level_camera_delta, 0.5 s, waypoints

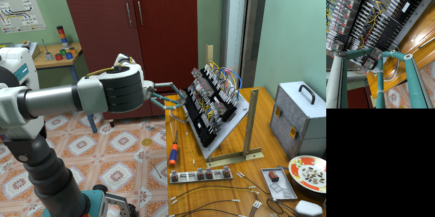R 10 569 849, 81 57 15, -56 82 -12, 19, tips 0 -30 200, 7 5 199, -8 5 199. Base. Camera 672, -6 57 82, 99 11 0

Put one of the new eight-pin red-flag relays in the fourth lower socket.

R520516504500500499485t500514497i493490496m506491497 B500500500
